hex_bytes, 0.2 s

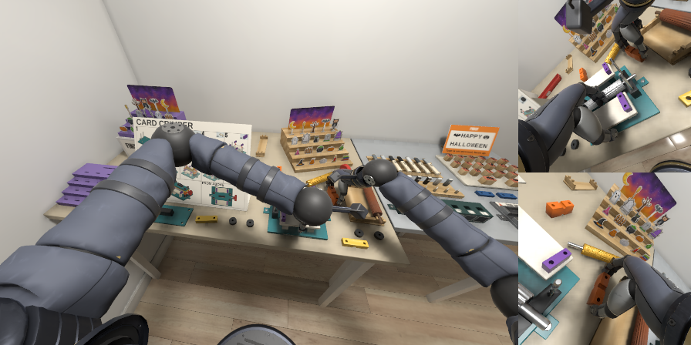R 285 493 434, 0 100 0, -7 0 100, 69, tips 15 4 124, 24 89 125, 6 88 125, -10 40 66, -21 39 60. L 126 461 302, 0 100 0, -11 0 -99, 57, tips 15 -10 124, 24 -83 125, 7 -83 125, -10 -41 61, -21 -39 57. Base. Camera 522, 0 67 74, 100 0 0

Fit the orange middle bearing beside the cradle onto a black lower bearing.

80080080080080080074780D8EC7F27F47847FF80079D7F48017FC7DE7FD8017E680080080080080080066B8008008008008008008008008008008008007FB7FF80E800800800
